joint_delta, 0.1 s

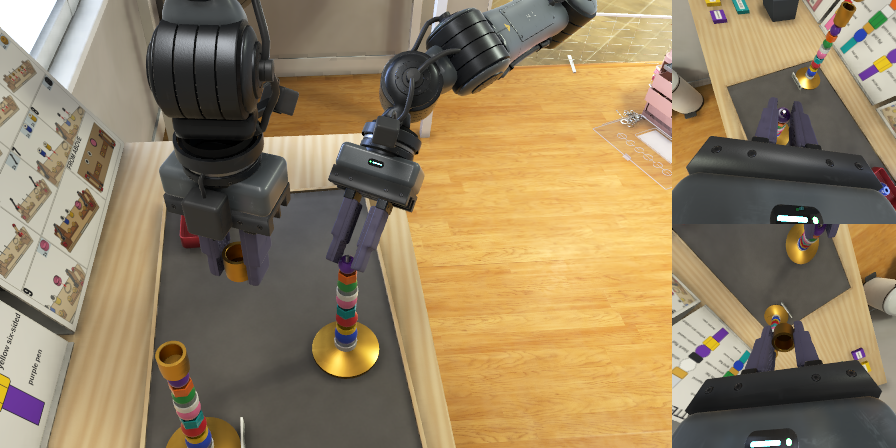R joints 127 19 -141 86 -54 37 -165, 572 -212 285, 0 0 -100, 67 74 0, 29. L joints 50 25 -63 104 -43 -38 -104, 536 -80 196, 50 -60 -62, -77 -64 0, 20. Torso joints 530. Base. Camera 973 -292 738, -64 29 -71, 41 91 0

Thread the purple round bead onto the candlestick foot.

R500500500500500500500471 L499500499499502500498512 B500500500
